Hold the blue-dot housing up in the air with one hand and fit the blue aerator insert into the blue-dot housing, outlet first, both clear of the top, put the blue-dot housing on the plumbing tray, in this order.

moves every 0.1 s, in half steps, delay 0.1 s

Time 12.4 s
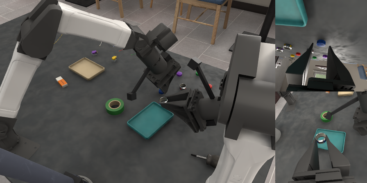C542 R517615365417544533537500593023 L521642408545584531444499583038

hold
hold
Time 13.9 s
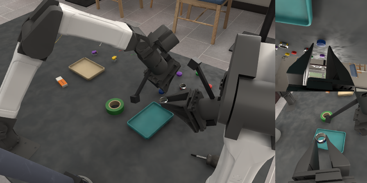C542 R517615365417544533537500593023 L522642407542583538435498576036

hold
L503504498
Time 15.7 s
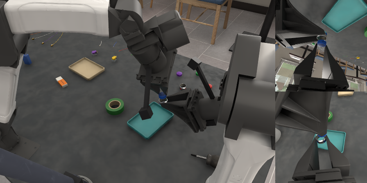C542 R517615365417544533537500593023 L518610369534582546409515540020

L491492494
hold
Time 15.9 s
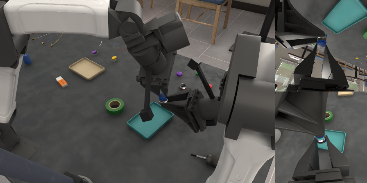C542 R517615365417544533537500593023 L517610368534582546409516539020

hold
R498494501501500504500 L497496500
R498492501 L501500502499498498500
R498492501499500506500
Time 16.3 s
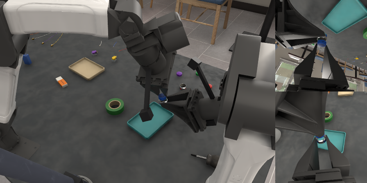C542 R517615365417544534537500593023 L517610368534582546409516539020

R497492502499500506500
R497492502
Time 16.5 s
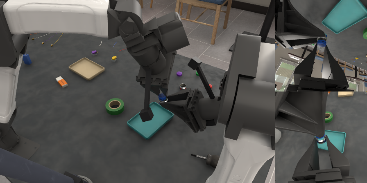C542 R517614365416543534537500593023 L517610368534582546409516538020

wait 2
L502500499499498498500
R498490501501500504500
R497488502502500509500 L501500502
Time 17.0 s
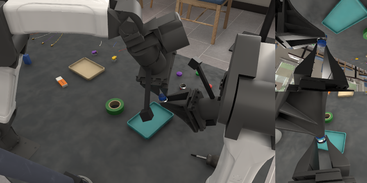C542 R517614365416543533537501593023 L517610368534582546409516539020

R495484504503500510500 L501500502499498498500
R497482502503500510500 L502500499499498498500
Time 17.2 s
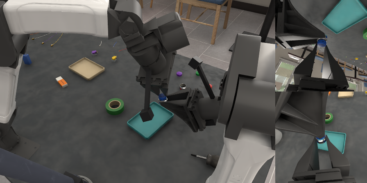C542 R517614365416542533537501593023 L517610369534582546409516538020

R497484502503500510500
R498486501 L502500499
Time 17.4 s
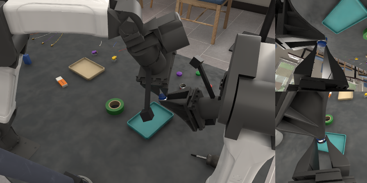C542 R516612365415539534537501593023 L518610368534582546409517538020

R498490501
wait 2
L500500500499498498514
hold
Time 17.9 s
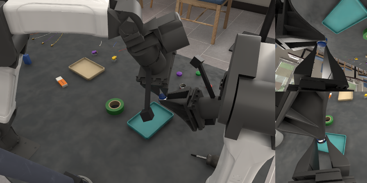C542 R516612365414539534537501593023 L518610368534582546409517538020

hold
L502500499
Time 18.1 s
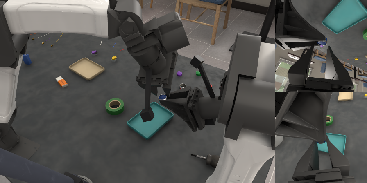C542 R516612365414539534537501593023 L518610368534582546409517537033

L500500497500502500500
R497488500499500508500 L499502496498506501500
R496488498497500510500 L498502494498510504500
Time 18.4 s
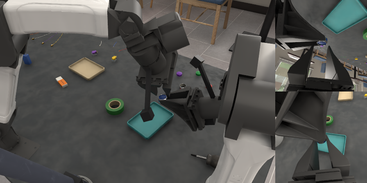C542 R516612365414539534537501593023 L518610368534582546409517538034

R496488498497500510500 L500502490498510504500
R497488500 L500502493497508502500
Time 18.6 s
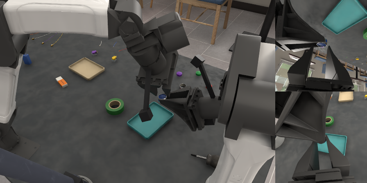C542 R516611365414537534537503593023 L517610367534583544410516541034

R497490500498500507500
L501502494498506501500
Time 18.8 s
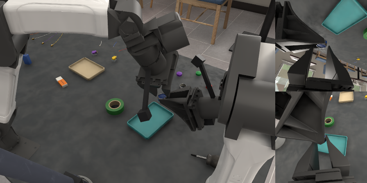C542 R516611365413536534537503593023 L517610367534583543410515542034

R498492501
hold
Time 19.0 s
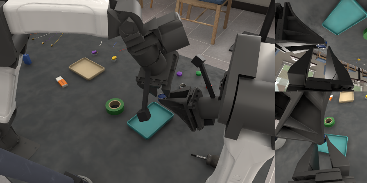C542 R516611365413536533537504593023 L517610367535584543411515543034

hold
L500500497498500501484
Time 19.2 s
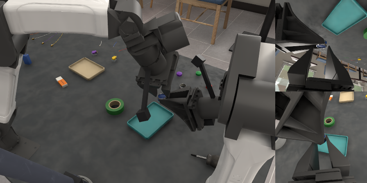C542 R516611365413536533537504593023 L517610367535584543411515543034

hold
hold
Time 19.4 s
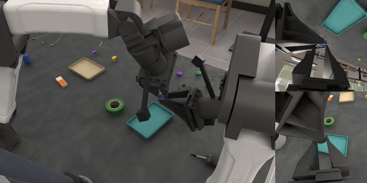C542 R516611365413536533537504593023 L517610367534584543411515543023

hold
L500500497500502500492
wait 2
R500492503501500504522
hold
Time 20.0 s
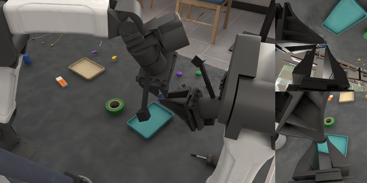C542 R516611365413536533537504593023 L517610367535584543411515543023

hold
R498494501
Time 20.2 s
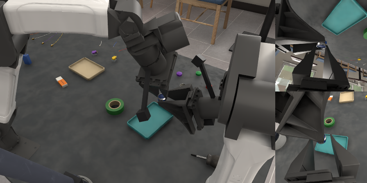C542 R516611365413536533537504593044 L517610367535584543411515543023

R501494502
R512498499498500501500
R524502495499500498500 L500502500
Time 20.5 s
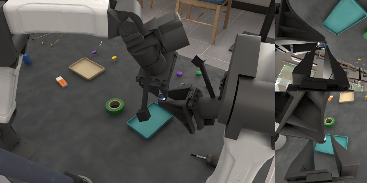C542 R516611365413536534537504593045 L517610367535584543411515543023

R547502492499504498500 L497508502500508500500
R565500493499510498500 L494516505503516500500
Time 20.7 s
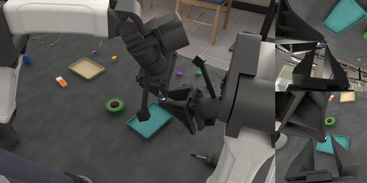C542 R517611364413536533537505593045 L517610367534584543411515543023

R574496505503524500500 L487530512507530502500
R573494517503534500500 L481540522511542504500
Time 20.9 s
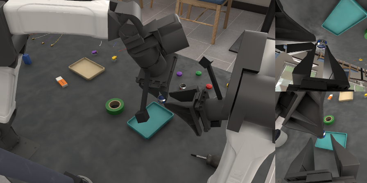C542 R522611363414536535539505592045 L517612367535584542412514546023

R562496523503536500500 L477550530514554505500
R547496519503532500500 L474560532515562506500
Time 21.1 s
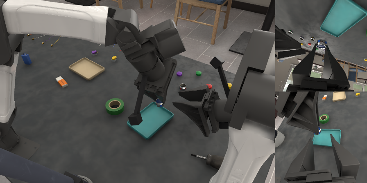C542 R528611365417536543547504588045 L515616368538583540418510556023

R528496511 L473572530515564506500
R515496504502512503500 L473582528513560508500
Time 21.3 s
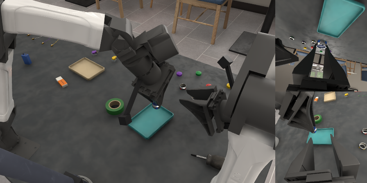C542 R533611367422537550555504583045 L513622371543583536429506570023

L480584520510546507500
R502494499 L487578512506530505500
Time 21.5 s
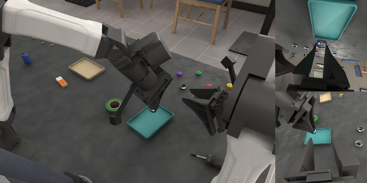C542 R534611367424536553559504581045 L511629373546583532443501582023

L495560506
L496550505501508502500
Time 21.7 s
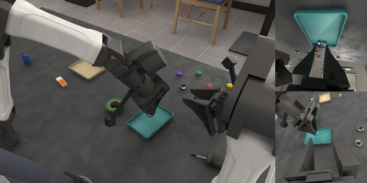C542 R535611367424536554559504581045 L510636374548583529452498588023

L492544503
L488540501
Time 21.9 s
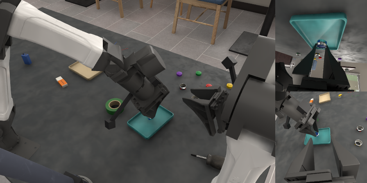C542 R535611367424536554559504580045 L510638374550582528454498589023

L488530501
hold
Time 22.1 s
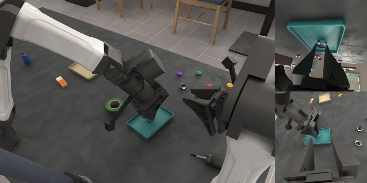C542 R535611367424536554559504580045 L510641374549582528455497589023

L488522501
hold
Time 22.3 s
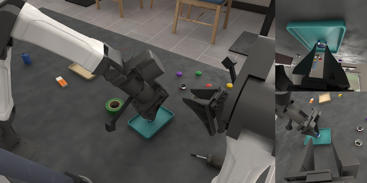C542 R535611367424536554559504580045 L510641375551582528455498589023

L487522502498500507519
hold
hold
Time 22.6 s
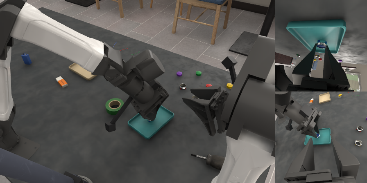C542 R535611367424536554559504580045 L510641375551582528455498589025

hold
L490516500499500506500
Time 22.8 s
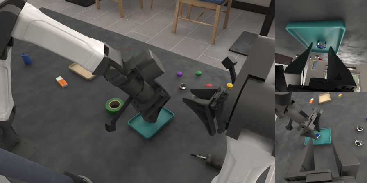C542 R535611367424536554559504580045 L510641375550582528454498589042

L496498501500500500500
L501478502500500497500
L496456501
L488434497502500496500
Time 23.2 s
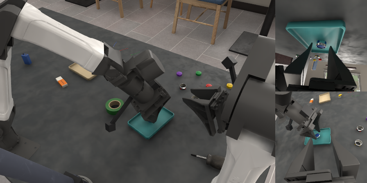C542 R535611367424536554559504580045 L510641374550582528455498589042

L479404496
L474388495
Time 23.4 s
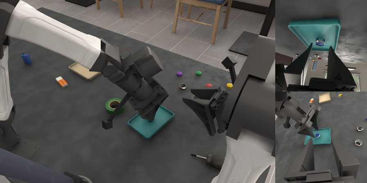C542 R535611367424536554559504580045 L508637374549582528455497589042

L470394493
L471416492
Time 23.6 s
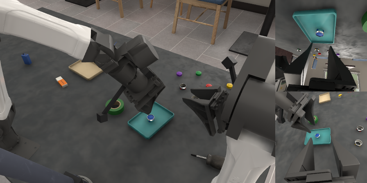C542 R535611367424536554559504580045 L506630374550582528455497589042

L477446492
hold
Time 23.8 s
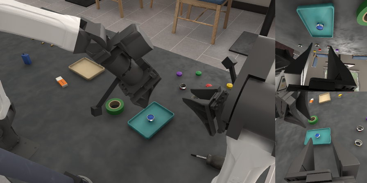C542 R535611367424536554559504580045 L503623373552581528455498589042

hold
L502484499500498497500
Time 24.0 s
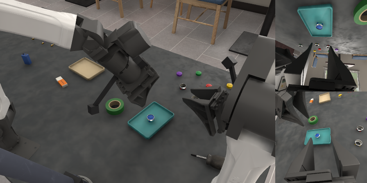C542 R535611367424536554559504580045 L502621373551582528455498589042

hold
hold
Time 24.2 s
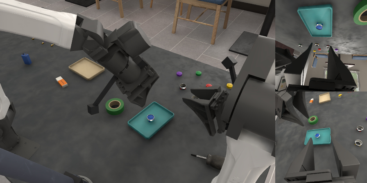C542 R535611367424536554559504580045 L502621373551582528455498589042

hold
hold
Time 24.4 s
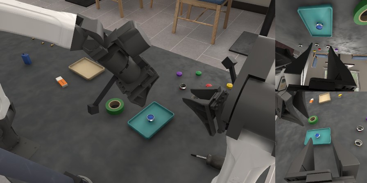C542 R535611367424536554559504580045 L502621373551582528455498589042

hold
hold
